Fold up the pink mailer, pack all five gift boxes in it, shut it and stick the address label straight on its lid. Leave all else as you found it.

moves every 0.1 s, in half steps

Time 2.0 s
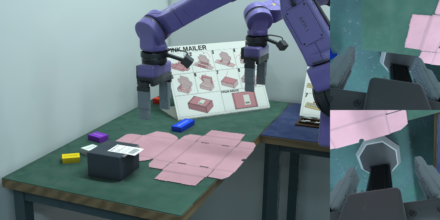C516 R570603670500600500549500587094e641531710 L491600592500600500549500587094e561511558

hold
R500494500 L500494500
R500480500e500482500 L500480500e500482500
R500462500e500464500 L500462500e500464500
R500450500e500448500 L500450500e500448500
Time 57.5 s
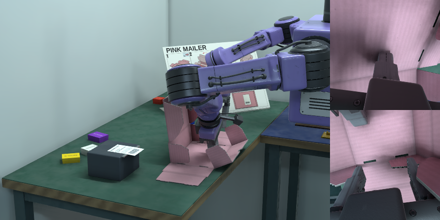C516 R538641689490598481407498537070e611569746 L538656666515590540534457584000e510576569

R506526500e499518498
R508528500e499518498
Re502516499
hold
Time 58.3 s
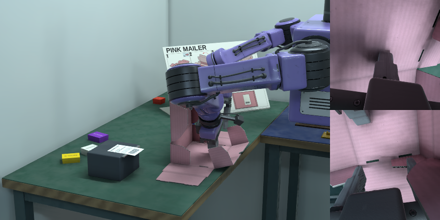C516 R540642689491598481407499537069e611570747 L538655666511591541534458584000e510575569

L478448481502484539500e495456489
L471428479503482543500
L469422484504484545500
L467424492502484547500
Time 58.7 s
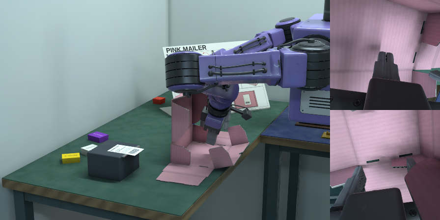C516 R540642689490598481407498537069e612570747 L534644663486589542535465587000e509567568

L465424499499486548500
L460426507497488549500
L458426512494490547500
L454428515492490548500e512444551
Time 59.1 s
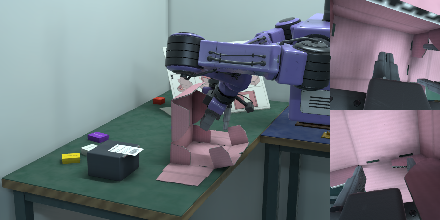C516 R540642689490598481407498537069e612570747 L528631663460582540537476589000e509558573

L451426518492490548500e517448554
R495520504 L449428520492490548500
R497524503 L440434525493492541500
R497526503 L435448528493492535500
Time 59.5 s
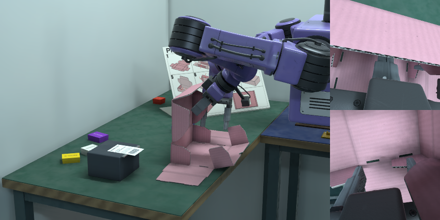C516 R540642689490598481407498537069e612570747 L520619666438571534538489592000e512549582

R497528503 L435468528
L440486525497498511500e501500504
L444498522
L444508522
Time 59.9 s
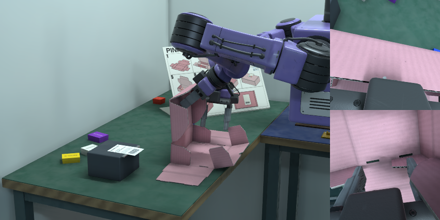C516 R540642689489598481407497537069e612570747 L512616670432567532537493593000e513547584

R495526505504500491500 L438514525499500498500
R495526505509500489500 L433524527498500492500
R495526505515500486500 L431534527493500481500e492530492
R497526503515500486500 L431544527488502472500
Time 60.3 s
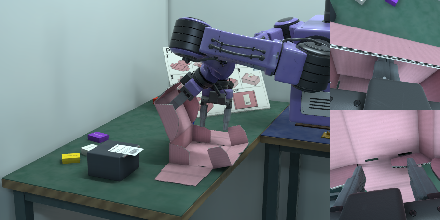C516 R540642689491599487407496537069e610570746 L502619674436571530536493593000e513550583

R497526503511500487500 L434554524486502462500
R497526503507500488500 L440564523485504459500
L449570520484504457500
L459572517484504457500e501548518
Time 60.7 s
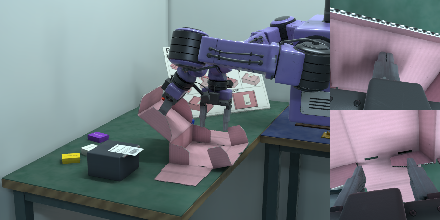C516 R540642689493599493407496537069e606568745 L494628677454585524537493593000e512556584

L468572513485504461500e502554524
L478570510488502464500
L485564506490502472500
R499526504497500490500 L491554505492502477500
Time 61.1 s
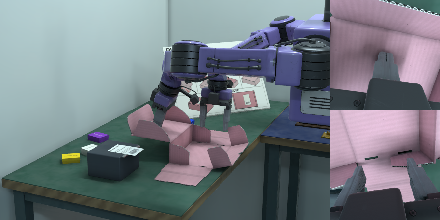C516 R540642689493600493407496537069e606568745 L491638678472594518536493593000e512564587

R499522504496500485500 L493538504
R499520504492498477500 L495518504
R497516503488498470500 L500482500505498511500
R497514503487498466500 L508446498509498526500e492458469
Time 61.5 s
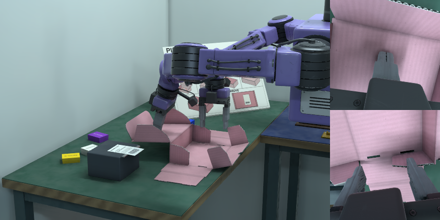C516 R540641689502599489407505536069e604567744 L491639678473594518537493593000e513566589

R499512502486498464500 L521424492514496538500e491442465
R499512502486498464500 L534416489515496541500e495436466
R499514502487496468500 L547420483518496543500e499434473
R499516502490496472500 L563428479517498541500e503438481
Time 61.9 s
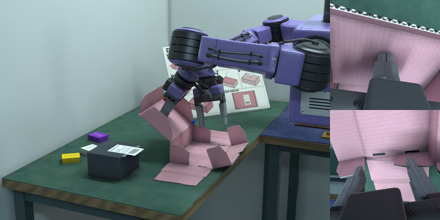C516 R540640689517597483409522534069e599567742 L497626675451583526536493593000e512556583

R499518502492498479500 L586444472514498527500e508444490
L605466467509500510500e506458490
L619492464503502487500e504472491
L623512464498504469500e502486491
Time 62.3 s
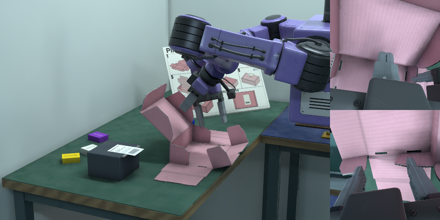C516 R540639689522596482410527533069e597567741 L515620670447579530537490592000e512548581

L625524466495506458500e496502486
L625530466494506454500e494512487
L626534468491506453500e494518493
L624538468491506451500e496526499
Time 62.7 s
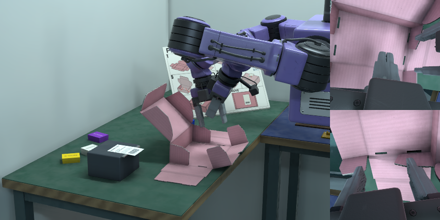C516 R539639689522596482410527533069e597567741 L536624664469590529537483591000e512549579

L626546474491508451500e496538507
L627556478489508451500e496550518
L622574485488508456500e498560530
L614588494487508460500e503574541
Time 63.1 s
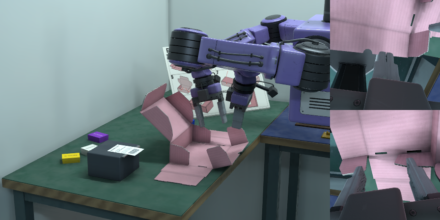C516 R539639689522596482410527533069e597567741 L557633660494597524536480591000e511556581

L591602498489506468500
L563608504491504475500
L532600504e507572519
L511586503498502492500e506562509
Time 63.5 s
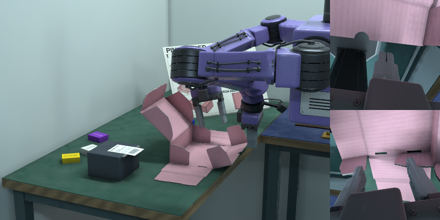C516 R539639689522596482410527533069e597567741 L567650660506598519536480591000e513568588

L499556502
hold
hold
L495504504
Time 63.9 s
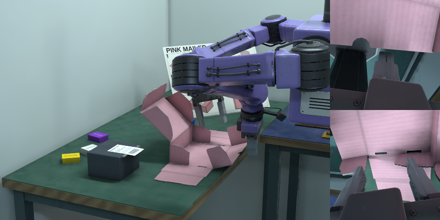C516 R539639689522596482410527533069e597567741 L568655660507598519536479591000e513573588

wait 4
L493502504
L491504505
hold
hold
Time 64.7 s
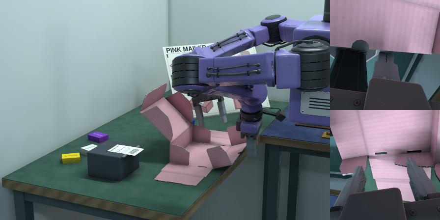C516 R539639689522596482410527533069e597567741 L567655660507598520536479591000e513573588

L495502504
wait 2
L488500503
L482500501499502498500
L478500502
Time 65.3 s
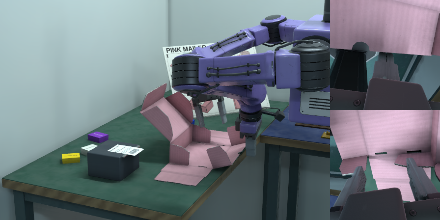C516 R539639689522596482410527533069e597567741 L566655660507598519536479591000e513573587

L479500506
L481496507
L484488509
L481480507
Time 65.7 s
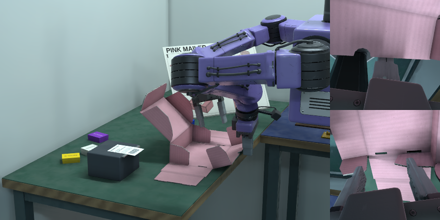C516 R539639689522596482410527533069e597567741 L564654660508598519537479591000e512572586

L476472511
L470468512e495482489
L466468513e494482487
L463470516e497488490
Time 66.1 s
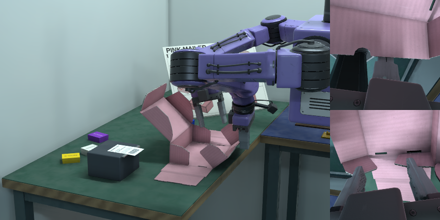C516 R539639689522596482410527533069e597567741 L561649662508598519537479591000e512569585

L461476517
L461480517
L461486517
L463490516
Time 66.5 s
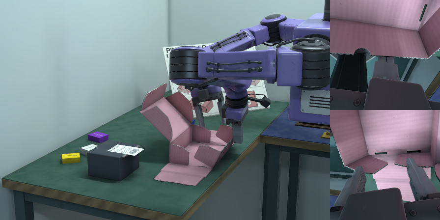C516 R539639689522596482410527533069e597566741 L556645664508598519537479591000e511567583

L465494516
L470498512
R501522502498500494500 L478500510
R500526500503500503500
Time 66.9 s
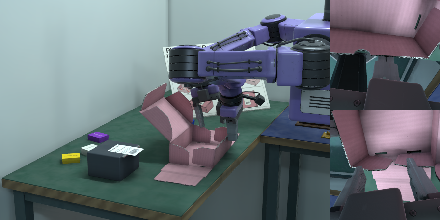C516 R539639689522596482410527533069e597566741 L552644665508598519537479591000e511566583

R499530498509502512495e510512506 L487502506
R496534501514504519500e514516506
R496534501516504521500
R496532501516502522500
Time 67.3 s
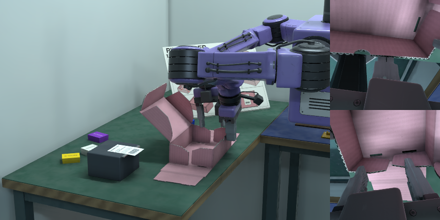C516 R539641689510599489408513537063e600567742 L551644665508598519537479591000e511567583

R497532503518500520500
R495528504514500513500
R499528502510500506500
R501528502506500500500
